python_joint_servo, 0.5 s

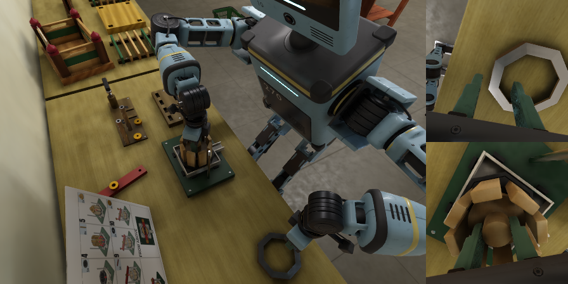R joints 128 22 -100 106 97 -82 -48, 449 -48 917, 0 0 -100, -75 -66 0, 34. L joints 142 80 -121 130 -93 81 -35, 370 367 877, 0 0 -100, 99 11 0, 40. Torso joints 386. Base. Camera 687 383 1566, -36 -50 -79, -83 55 3
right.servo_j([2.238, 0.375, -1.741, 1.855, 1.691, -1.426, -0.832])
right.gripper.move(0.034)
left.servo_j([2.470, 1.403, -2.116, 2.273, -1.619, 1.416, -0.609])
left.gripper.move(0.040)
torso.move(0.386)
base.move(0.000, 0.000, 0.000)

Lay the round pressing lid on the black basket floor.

right.servo_j([2.202, 0.373, -1.761, 1.855, 1.650, -1.401, -0.826])
right.gripper.move(0.000)
